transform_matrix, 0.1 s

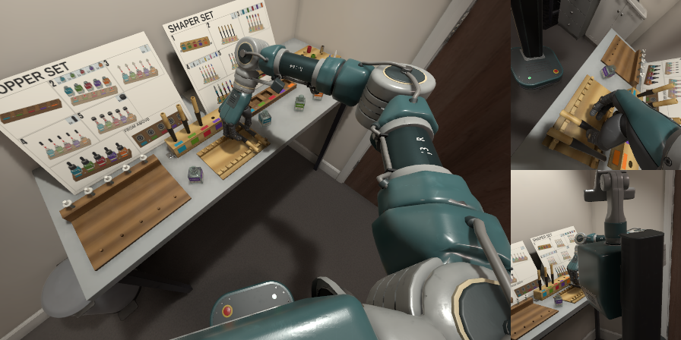R 573 -92 64, 9 -17 -98, -46 87 -19, 25, tips 15 27 124, 24 67 125, 6 67 125, -10 40 66, -21 39 60. Base. Camera 123 -21 532, 53 -14 -83, -25 -97 0
matrix: -0.885 -0.458 0.087 0.573 -0.466 0.869 -0.168 -0.092 0.001 -0.189 -0.982 0.064; gripper: 0.025; thumb: 0.015 0.027 0.124; index: 0.024 0.067 0.125; middle: 0.006 0.067 0.125; ring: -0.010 0.040 0.066; little: -0.021 0.039 0.060
base: 0.000 0.000 0.000

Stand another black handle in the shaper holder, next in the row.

matrix: -0.874 -0.475 0.097 0.572 -0.485 0.856 -0.180 -0.093 0.002 -0.204 -0.979 0.063; index: 0.023 0.066 0.125; middle: 0.006 0.066 0.124
